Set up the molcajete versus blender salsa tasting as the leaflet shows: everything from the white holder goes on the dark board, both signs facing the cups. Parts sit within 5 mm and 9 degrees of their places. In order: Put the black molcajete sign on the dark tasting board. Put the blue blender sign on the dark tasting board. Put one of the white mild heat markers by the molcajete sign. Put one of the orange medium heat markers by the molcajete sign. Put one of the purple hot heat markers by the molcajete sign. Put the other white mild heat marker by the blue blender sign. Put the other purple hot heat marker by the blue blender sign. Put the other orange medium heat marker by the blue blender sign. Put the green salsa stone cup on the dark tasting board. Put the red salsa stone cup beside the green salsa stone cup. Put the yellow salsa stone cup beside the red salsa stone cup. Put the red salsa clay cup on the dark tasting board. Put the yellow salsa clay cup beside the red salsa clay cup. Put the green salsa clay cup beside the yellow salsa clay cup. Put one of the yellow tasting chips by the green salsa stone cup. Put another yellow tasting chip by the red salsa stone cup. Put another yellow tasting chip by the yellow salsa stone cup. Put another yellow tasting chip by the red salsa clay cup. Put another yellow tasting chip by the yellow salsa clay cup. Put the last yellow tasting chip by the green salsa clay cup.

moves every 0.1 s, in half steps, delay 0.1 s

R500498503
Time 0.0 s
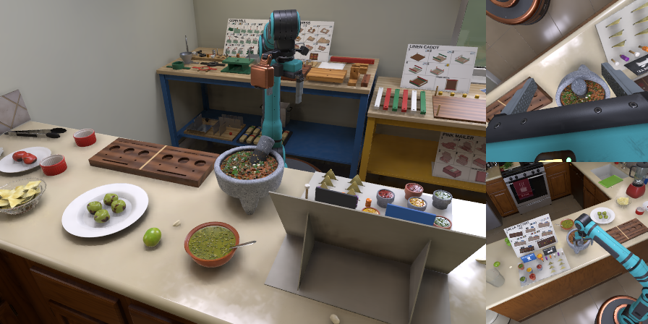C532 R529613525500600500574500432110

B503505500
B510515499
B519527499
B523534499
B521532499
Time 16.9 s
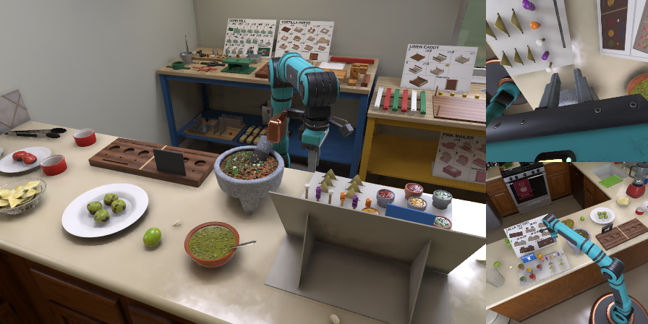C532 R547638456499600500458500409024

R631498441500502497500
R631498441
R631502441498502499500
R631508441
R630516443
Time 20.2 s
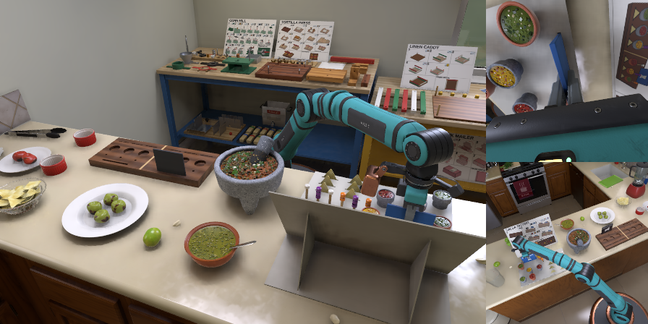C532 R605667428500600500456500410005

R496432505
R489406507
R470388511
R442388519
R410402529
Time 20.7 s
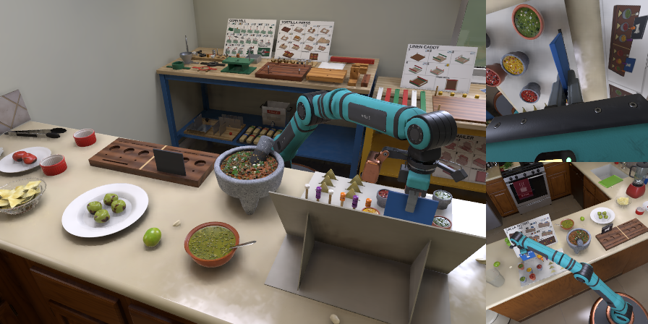C532 R604654428500600500456500410005

R387422538
R372440543500498500500
R366452546
R363456547
R362460548
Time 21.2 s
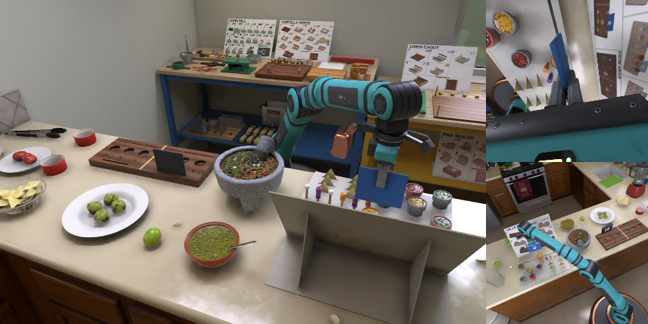C532 R582638435500600500456500410005

R362464548
R361466550500498500500
R362470551
R361472553
R363476554
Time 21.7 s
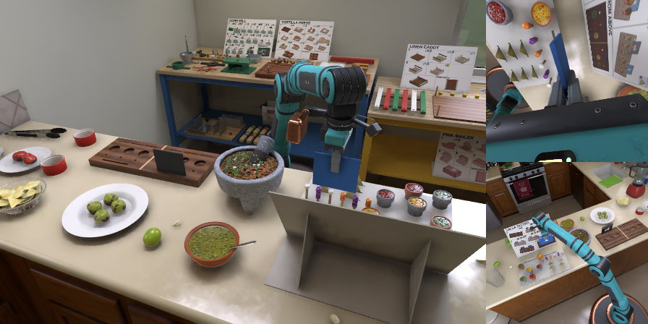C532 R554631444501600500457500410005

R361478555500498503500
R361480555
R361482555
R361486558
R361488558
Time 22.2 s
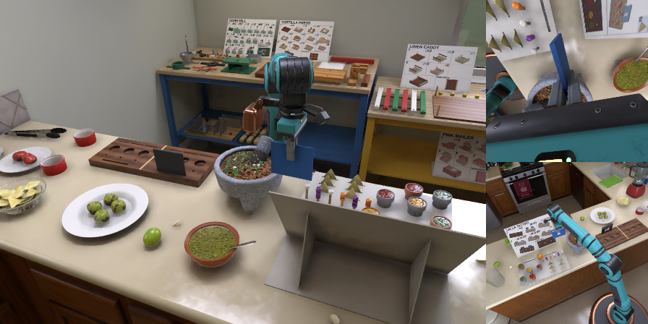C532 R525628455501600500458500409005

R362490561500498500500
R363492559
R363496562
R363498562
R365498564500498503500
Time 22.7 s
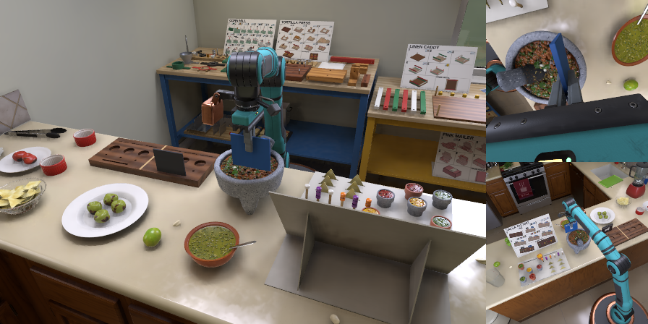C532 R497626466501600500459500409005

R365498564
R365500566
R365502566
R365502569
R366504568499498502500
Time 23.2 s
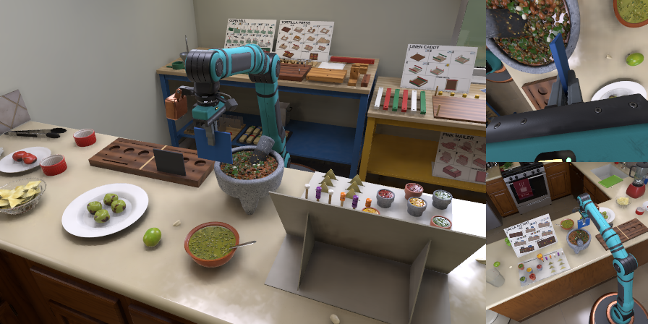C532 R469627478501600500460500408005

R366506568
R365508569
R367510570502498501500
R368510572
R368512572
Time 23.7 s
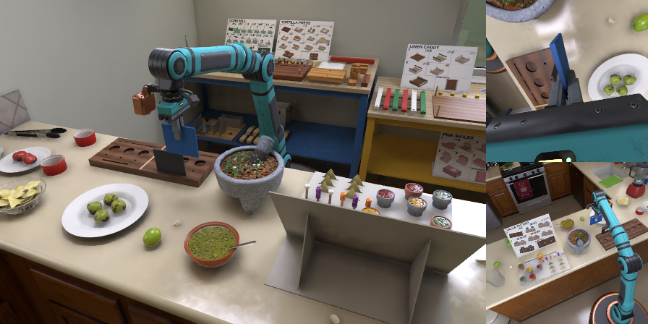C532 R442629492501600499461500408005

R370512573
R370514573
R371516574499498502500
R371520574
R373524576
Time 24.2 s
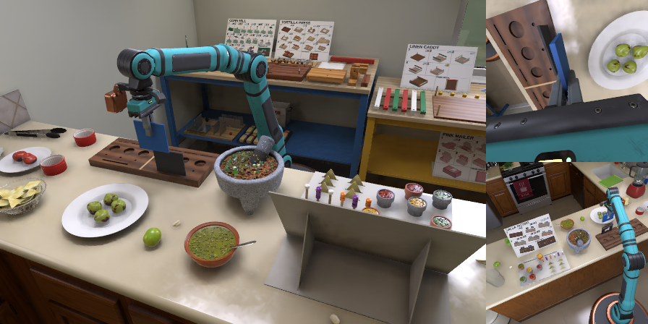C532 R415632506501600500462500408005

R374528574502498501500
R376532575
R378536575
R381544575
R385554573
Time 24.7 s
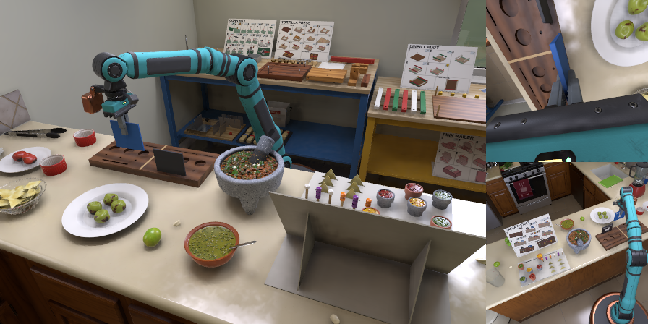C532 R389638521501600500463500407005

R395564568
R414574555
R439576540
R466568524
R487552512
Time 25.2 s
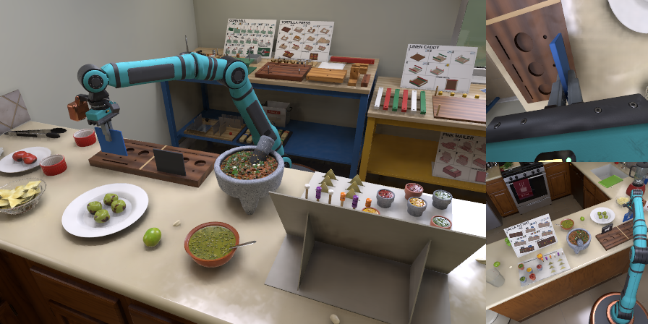C532 R368652534501600500463500407005

R497530503
hold
R503502500
R503498500500498500500
hold
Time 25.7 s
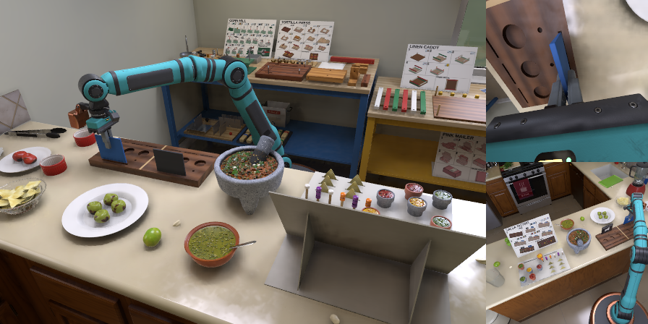C532 R366659536500600500463500407005

hold
hold
R503500500
R504504498
R504506498
R504506498
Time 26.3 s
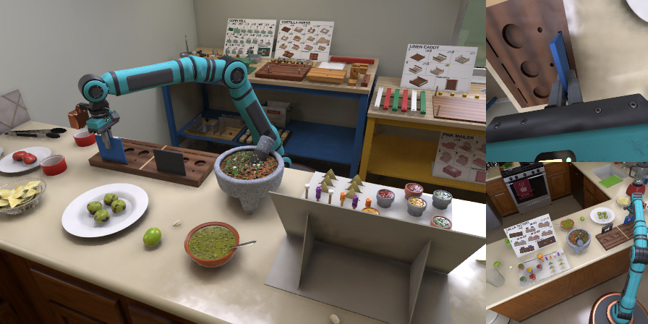C532 R366659536500600500464500407005

hold
R501502498
R501502498
R503506500
R504508501
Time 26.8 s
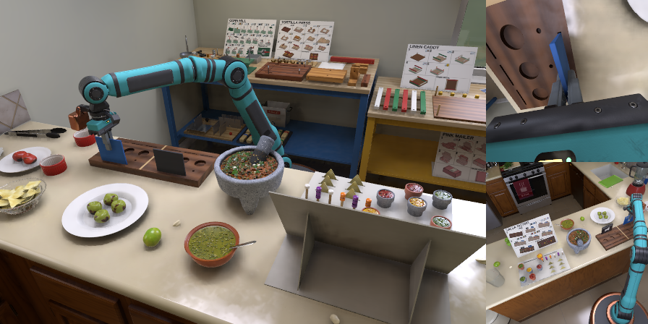C532 R366661535500600500464500407005

R504510501
R503510503
R502508501
hold
hold
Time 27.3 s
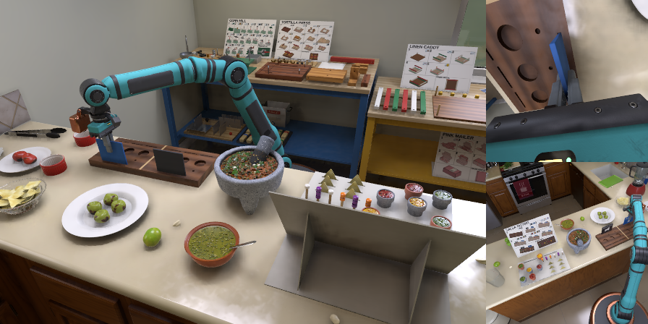C532 R366663535500600500464500407005

R503498500
hold
R503498500500500500520
hold
hold
hold
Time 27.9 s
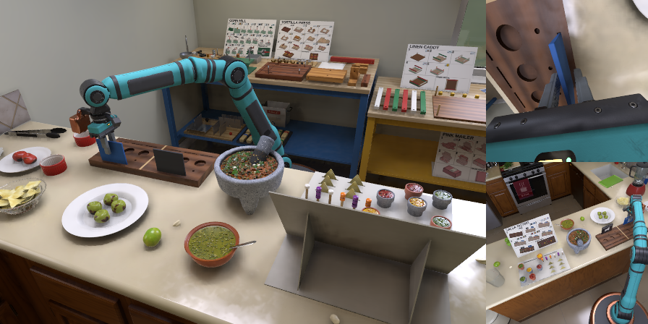C532 R366663535500600500464500407025

R503490500
R503476500
R503452500
R503422500
R515402495
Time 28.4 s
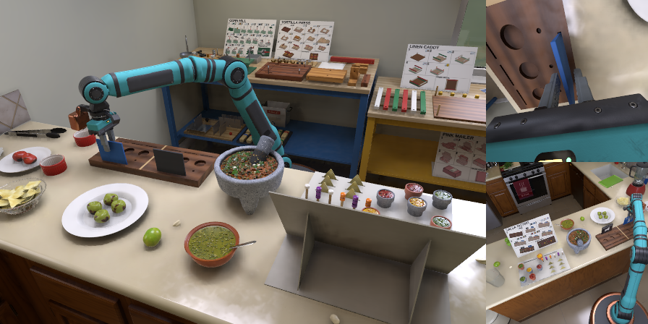C532 R366659535500600500464500407025

R537394481499498502500
R567404465500494503500
R595424450500490503500
R616448438500488503500
R625468433500488503500
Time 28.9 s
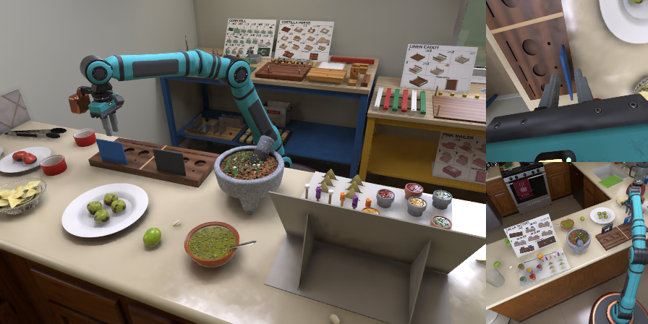C532 R377641529499600500467500406025

R632482431500488503500
R634492432502488504500
R635498434502486504500
R635502436500486503500
R637502438500486503500
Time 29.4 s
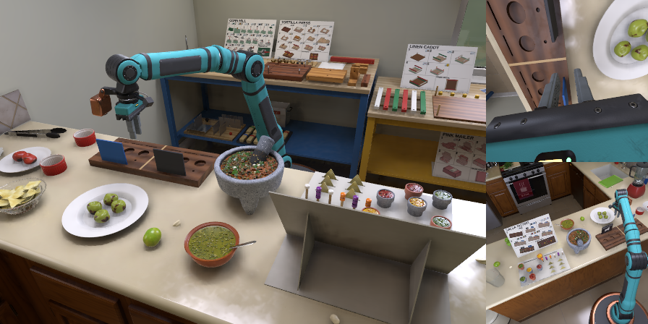C532 R403638515496600501476500403025

R636500439500486503500
R637500441500484503500
R636500442500484503500
R637500443500484503500
R637500446500484503500
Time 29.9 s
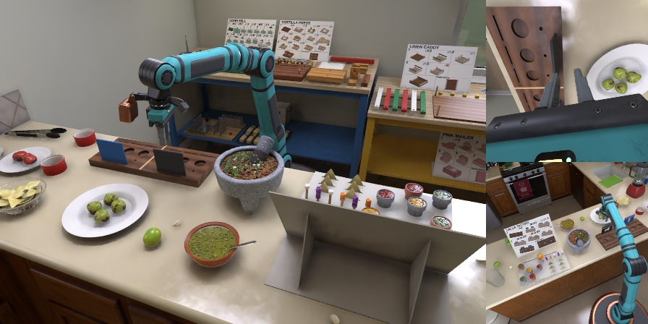C532 R431639503493600501486500401025

R639498447499484504500
R639498450499484504500
R639500450497484503500
R641500452499484502500
R639502453499484502500
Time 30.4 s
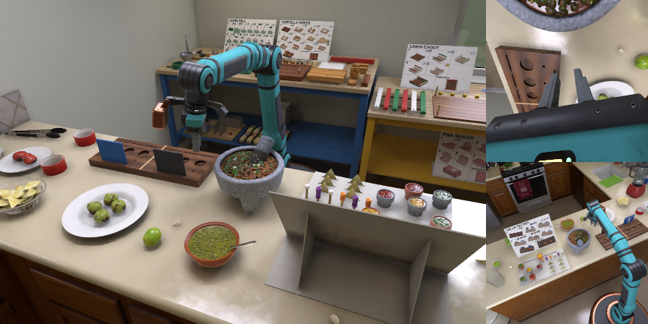C532 R459639492489599500498500400025

R641502454500486503500
R641502457499486504500
R641500457499484504500
R641500460497484503500
R643500461499484502500
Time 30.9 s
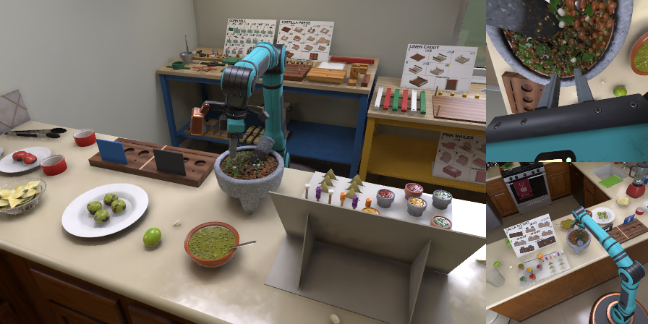C532 R488640482486599499509500400025

R642502463499486502500
R643504464499486502500
R642506466499486502500
R643510467499486502500
R644516470499486504500
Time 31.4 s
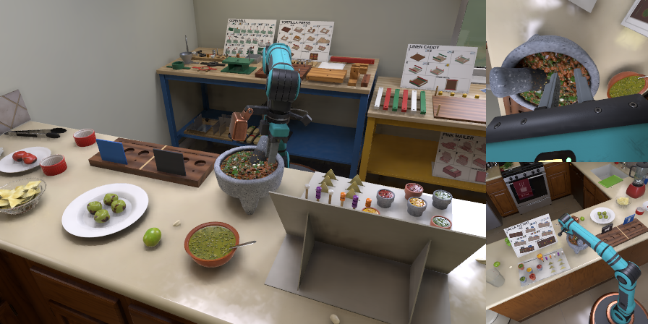C532 R517641474484599497519500402025

R642524471499486504500
R640534474499486502500
R636546476499488502500
R627562480499488502500
R618578482499490502500
